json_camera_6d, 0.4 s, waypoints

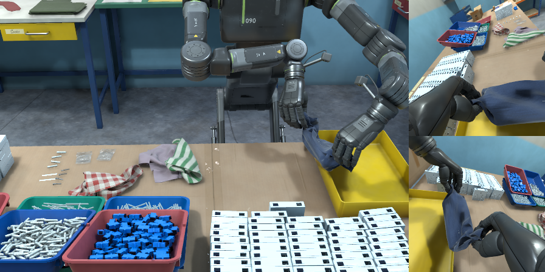R 304 -38 1319, 32 87 37, -46 48 -75, 0, tips 14 43 123, 22 57 126, 5 54 124, -12 51 122, -27 53 109. L 371 56 1163, -8 76 65, 86 -28 43, 0, tips 18 -42 123, 22 -57 126, 4 -54 125, -12 -49 122, -27 -51 109. Base. Camera 808, -1 -85 -53
{"right": {"position": [0.304, -0.038, 1.319], "rotation": [0.827, -0.071, -0.557, -0.461, 0.482, -0.745], "gripper": 0.000, "thumb": [0.014, 0.043, 0.123], "index": [0.022, 0.057, 0.126], "middle": [0.005, 0.054, 0.124], "ring": [-0.012, 0.051, 0.122], "little": [-0.027, 0.053, 0.109]}, "left": {"position": [0.371, 0.056, 1.163], "rotation": [-0.503, -0.592, 0.630, 0.861, -0.278, 0.426], "gripper": 0.000, "thumb": [0.018, -0.042, 0.123], "index": [0.022, -0.057, 0.126], "middle": [0.004, -0.054, 0.125], "ring": [-0.012, -0.049, 0.122], "little": [-0.027, -0.051, 0.109]}, "base": [0.000, 0.000, 0.000]}

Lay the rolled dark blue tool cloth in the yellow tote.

{"right": {"position": [0.306, -0.039, 1.320], "rotation": [0.828, -0.071, -0.556, -0.461, 0.480, -0.746], "gripper": 0.000, "thumb": [0.016, 0.050, 0.121], "index": [0.021, 0.050, 0.124], "middle": [0.005, 0.054, 0.124], "ring": [-0.012, 0.051, 0.122], "little": [-0.027, 0.053, 0.109]}, "left": {"position": [0.373, 0.055, 1.163], "rotation": [-0.503, -0.592, 0.630, 0.861, -0.277, 0.427], "gripper": 0.000, "thumb": [0.018, -0.061, 0.114], "index": [0.020, -0.042, 0.120], "middle": [0.004, -0.048, 0.122], "ring": [-0.012, -0.050, 0.122], "little": [-0.027, -0.051, 0.109]}, "base": [-0.011, 0.065, -0.089]}
